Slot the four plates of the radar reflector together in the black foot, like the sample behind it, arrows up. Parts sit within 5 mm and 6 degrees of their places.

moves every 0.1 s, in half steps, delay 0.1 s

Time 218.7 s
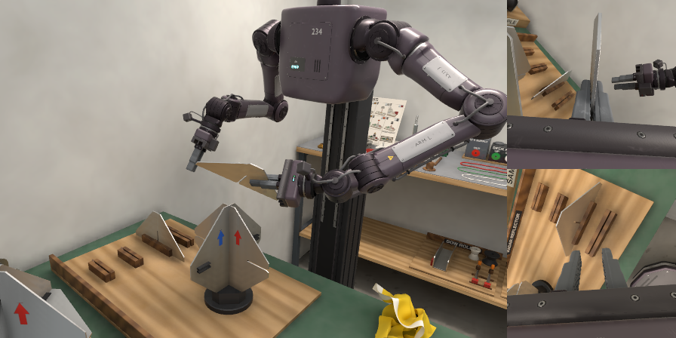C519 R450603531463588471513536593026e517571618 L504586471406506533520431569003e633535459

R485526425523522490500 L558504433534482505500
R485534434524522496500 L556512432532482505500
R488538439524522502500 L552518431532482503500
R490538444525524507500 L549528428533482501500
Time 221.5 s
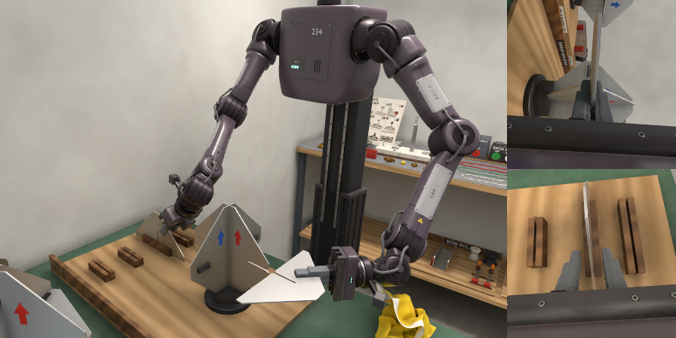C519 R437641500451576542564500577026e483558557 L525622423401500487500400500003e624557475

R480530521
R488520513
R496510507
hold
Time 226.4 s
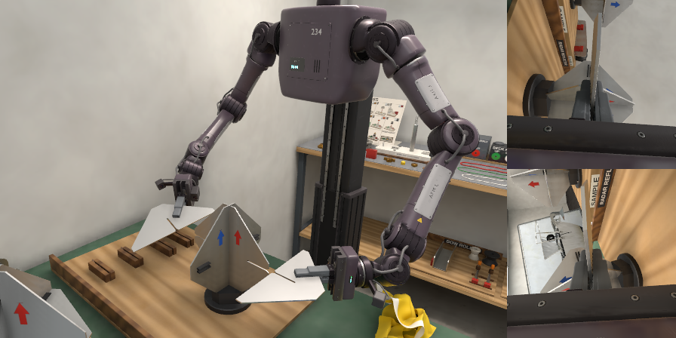C519 R450620483500525403502597525003e481565610 L525622423401500487500400500003e624557475

R524504494469480500500
R524506494473482499500
R522506494478486498500
R521506493484490500500
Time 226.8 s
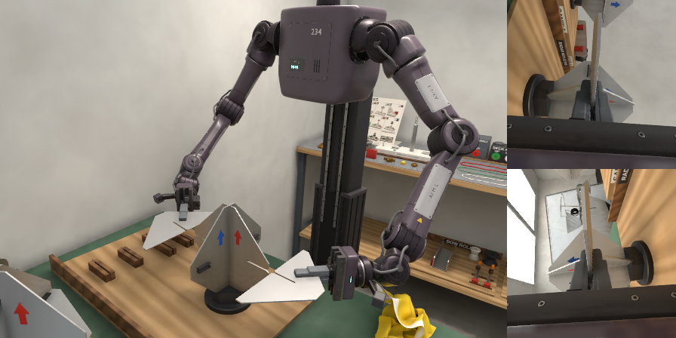C519 R455622481514504401500600504003e479566601 L525622423401500487500400500003e624557475

R516504494489494501500
R509500498496496501500
hold
hold
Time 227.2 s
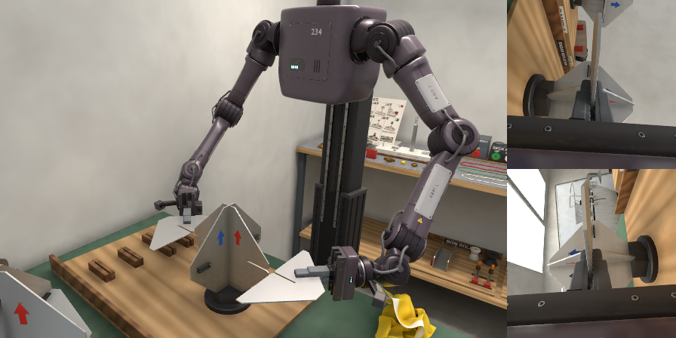C519 R457623480517500401500600500003e478566597 L525622423401500487500400500003e624557475

hold
R509498496498500499500 L494498509
R517500490 L485500517498500501500
R531498479 L472500528
R539498471 L461498535
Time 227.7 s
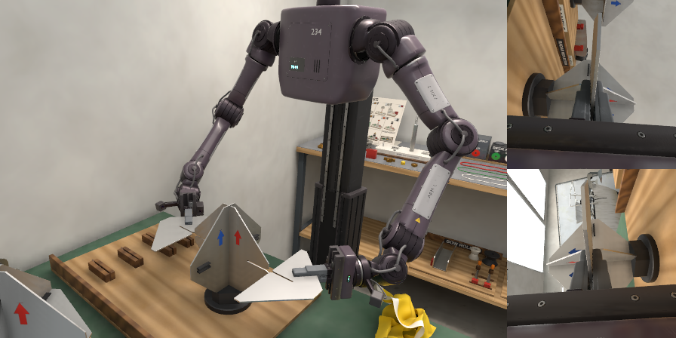C519 R460623478517500401500600500003e480567596 L523623425401500487500400500003e623558475

R544496468 L458496538
R541498472 L461496537
R533498476 L467498530
R528498483 L473498524
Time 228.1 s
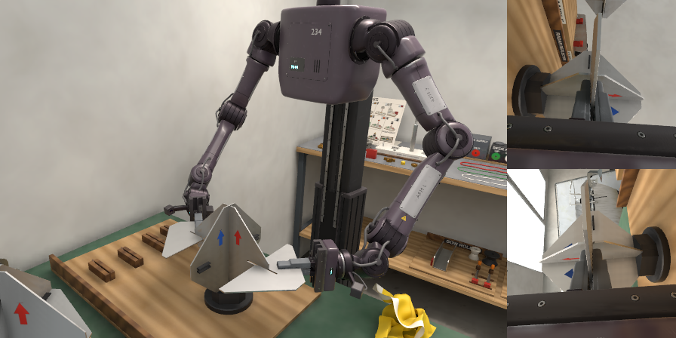C519 R469623471517500401500600500003e483569592 L514623433401500487500400500003e622560477

R520498487 L480496519
R515496490 L485496517
R507496496 L493498511
hold
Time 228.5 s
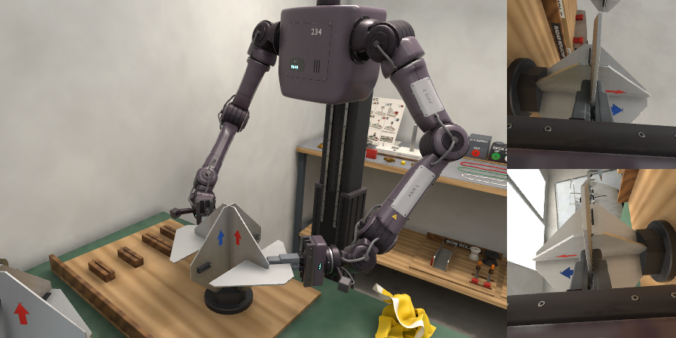C519 R472623467517500401500600500003e485569591 L510623436401500487500400500003e621561478

hold
R501498504
R501498502 L499498504
R509498498499500502500 L494498509
R517498490 L485498517
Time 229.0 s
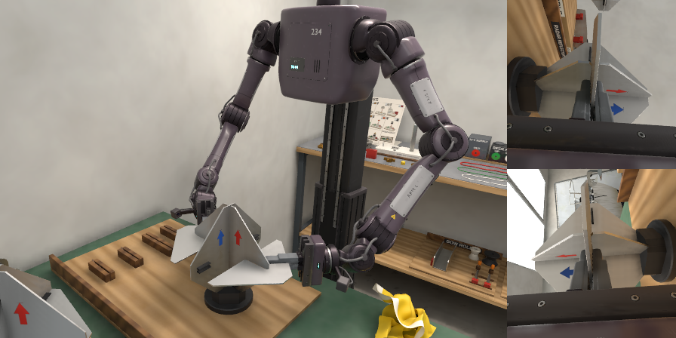C519 R473623467517500401499600500003e485569591 L509623437401500487500400500003e620561478

R528498483498500501500 L475496524
R533498476 L467496528
R531498477 L470498527
R526498482 L475498522
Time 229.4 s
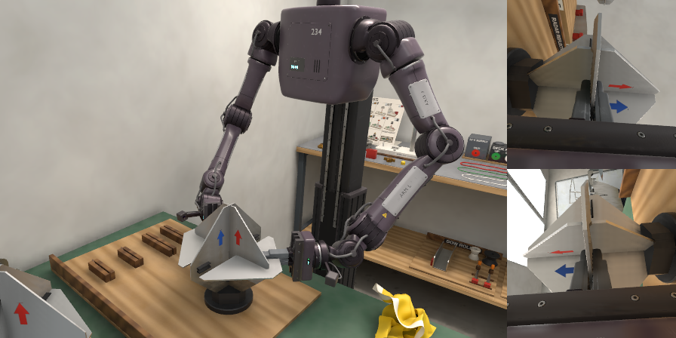C519 R480623462517499401499600499003e488570587 L503623442401500487500400500003e618563479

R520498487 L481498518
R517498490 L485498517
R511498497 L491498510
hold
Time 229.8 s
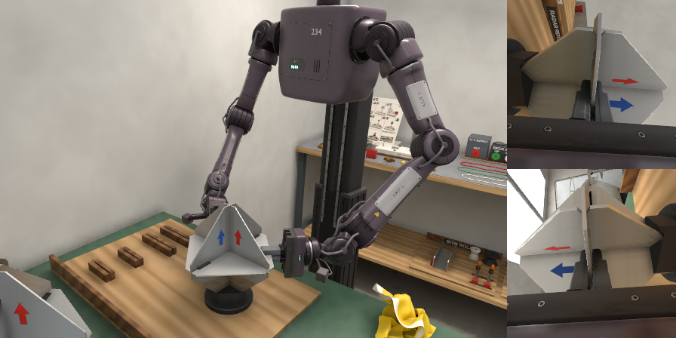C519 R483623459517499401499600499003e489571585 L500623445401500487500400501003e617564480

L499498504
hold
R501498502500500500513 L499498504500500500513
hold
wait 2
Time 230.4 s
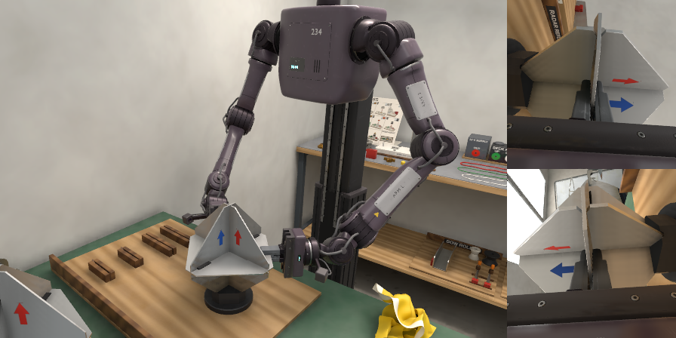C519 R483623459517499401500600499006e489571585 L500623445401500487500400501003e617564480

R501498502
hold
hold
hold
